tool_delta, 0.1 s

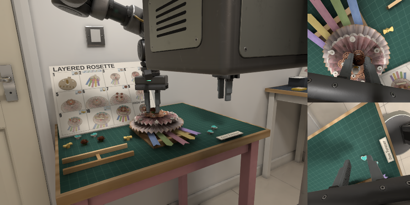R 263 156 727, 0 100 0, 21 0 -98, 38. L -12 181 684, 0 100 0, -95 0 32, 25. Base. Camera 279, -1 22 97, 100 5 0

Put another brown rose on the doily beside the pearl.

R500500500 L500500508500500500495 B500500500
